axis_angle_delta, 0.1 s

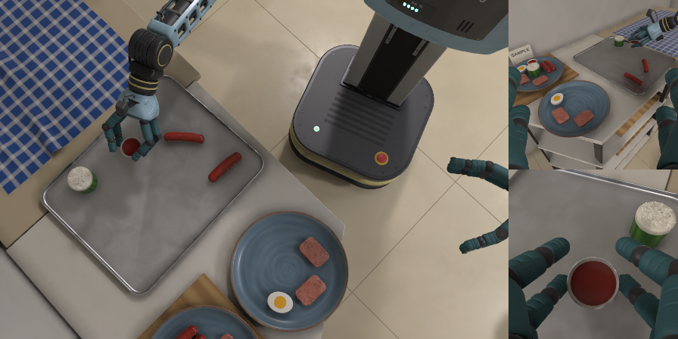R 560 -462 93, 81 6 -58, 7 -100 0, 36, tips 19 -26 131, 19 26 131, -19 29 131, -19 -28 132. L 445 153 338, 47 -85 -25, -88 -47 -5, 112, tips 19 66 131, 19 -66 131, -19 -66 131, -19 66 131. Base. Camera 697 -100 1104, -20 -9 -97, -43 90 0

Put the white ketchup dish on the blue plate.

right position: 0.1 0.5 0.2; rotation: 0.59 -0.27 0.76 0.2; gripper: 3.6; thumb: 0.0 0.0 0.0; index: 0.0 0.0 0.0; middle: 0.0 -0.5 0.0; ring: 0.0 0.5 -0.1
left position: 0.0 0.0 0.0; rotation: -0.09 -0.99 -0.14 0.1
base: 0.0 0.0 0.0
